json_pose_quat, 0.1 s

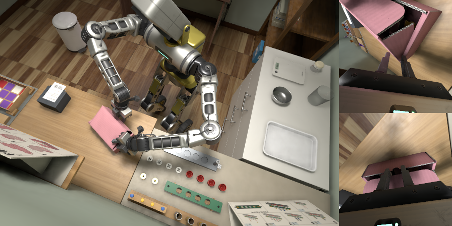R 444 19 85, 20 -1 -98, 3 100 -1, 30. L 554 116 94, 36 -63 -68, 3 74 -67, 31. Base. Camera 598 449 1057, -34 -25 -91, -69 72 6
{"right": {"position": [0.444, 0.019, 0.085], "rotation": [0.101, 0.015, 0.995, -0.006], "gripper": 0.030}, "left": {"position": [0.554, 0.116, 0.094], "rotation": [0.176, -0.051, 0.916, -0.356], "gripper": 0.031}, "base": [0.000, 0.000, 0.000]}

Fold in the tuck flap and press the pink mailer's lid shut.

{"right": {"position": [0.458, 0.021, 0.089], "rotation": [0.114, 0.015, 0.993, -0.005]}, "left": {"position": [0.548, 0.116, 0.073], "rotation": [0.159, -0.046, 0.926, -0.340], "gripper": 0.030}}
